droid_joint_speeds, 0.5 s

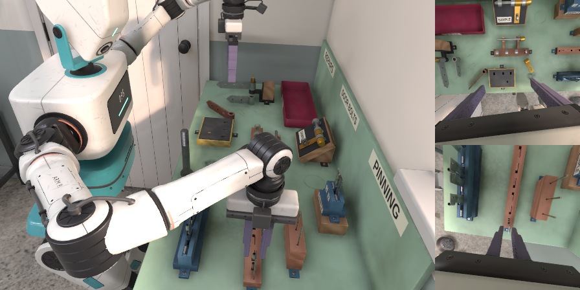R joints 108 57 -99 90 -80 96 -51, 489 -342 963, -1 1 -100, 99 -11 -1, 22. L joints 130 40 -100 86 119 -108 47, 449 232 1134, 0 0 -100, 0 -100 0, 128. Torso joints 311. Base. Camera 401 -770 1545, 1 81 -58, 100 0 2

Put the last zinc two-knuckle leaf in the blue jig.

[-0.10, 0.00, -0.03, -0.01, -0.06, -0.11, -0.02, 0.82, 0.00, 0.00, 0.00, 0.00, 0.00, 0.00, 0.00, 0.00, 0.000, 0.000, 0.000, 0.000]
